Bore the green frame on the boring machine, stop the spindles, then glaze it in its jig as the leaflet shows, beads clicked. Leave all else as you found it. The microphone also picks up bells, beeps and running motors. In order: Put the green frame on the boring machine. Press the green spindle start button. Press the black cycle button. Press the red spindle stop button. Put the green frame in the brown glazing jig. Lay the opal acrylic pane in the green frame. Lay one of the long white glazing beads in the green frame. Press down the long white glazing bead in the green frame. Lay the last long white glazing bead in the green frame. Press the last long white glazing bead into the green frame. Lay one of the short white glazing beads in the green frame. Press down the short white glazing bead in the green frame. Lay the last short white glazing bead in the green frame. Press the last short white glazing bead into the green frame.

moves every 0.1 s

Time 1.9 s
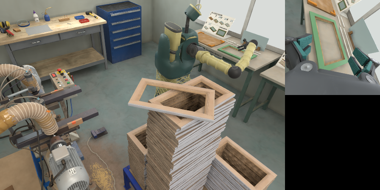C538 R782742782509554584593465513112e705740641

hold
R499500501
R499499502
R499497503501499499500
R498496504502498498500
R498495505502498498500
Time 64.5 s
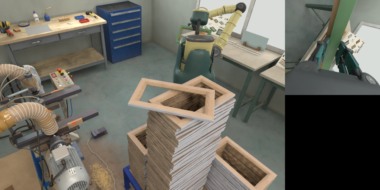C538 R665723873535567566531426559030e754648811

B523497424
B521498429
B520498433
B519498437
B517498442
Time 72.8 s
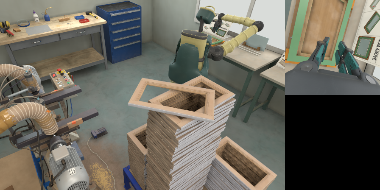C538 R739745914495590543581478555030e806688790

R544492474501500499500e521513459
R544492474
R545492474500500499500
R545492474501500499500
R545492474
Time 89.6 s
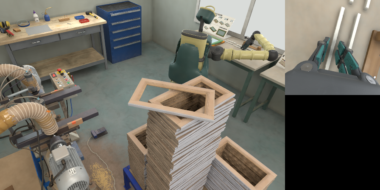C538 R820778852476590535583500556028e822734712

R499496500
hold
hold
R500499501500500500472
hold
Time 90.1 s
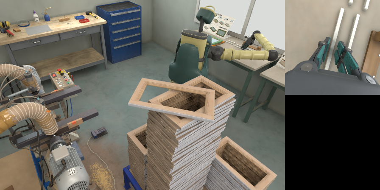C538 R820777852476590535583500556016e822734712

hold
hold
R497493502
R494481505
R489469510
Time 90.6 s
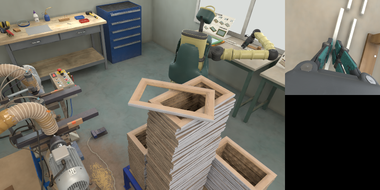C538 R819773853476590535583500556010e823733713

R484462517e503487519
R477466525499500499500e504485527
R469480532
R463490537
R462497538500501500500
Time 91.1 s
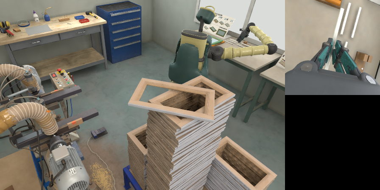C538 R803759870477591534583500556010e825724728

R462500539
R462501539500500500500
R462501539e499489544
R463500538500501500500e497490544
R463500538500501499500e495489545
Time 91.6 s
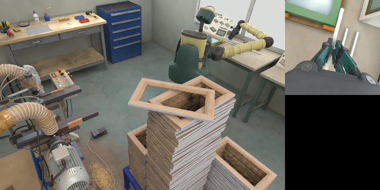C538 R782760891477592533583501555010e824716752

R463500538e493488544
R462501539
R462501539500501500500
R463501538
R463500538500500499500
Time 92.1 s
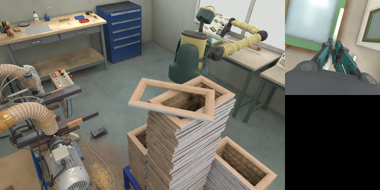C538 R762760912478592532584500555010e819710778

R463501539500500499500
R463501539
R463500538500501500500
R463500538e478496543
R463500538e476498544
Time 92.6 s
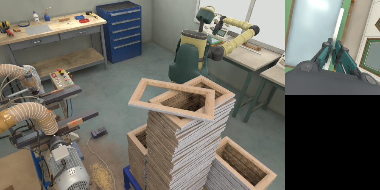C538 R741761933479593531584501554010e807705804

R464501538500500499500e474497542
R469500533e475497537
R476500525e480498527
R486500515501501500500e488500516
R494500506
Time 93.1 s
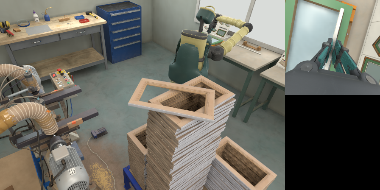C538 R728761947480593531584500554010e796704822

hold
R501499500
hold
R500504502
R499512504
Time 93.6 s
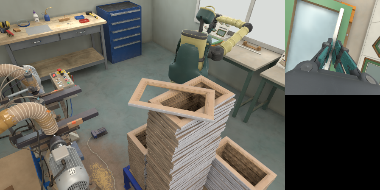C538 R728762948480593532584500554010e795704822

R498517505
R499517504
R501511503
R504504504
R503500505
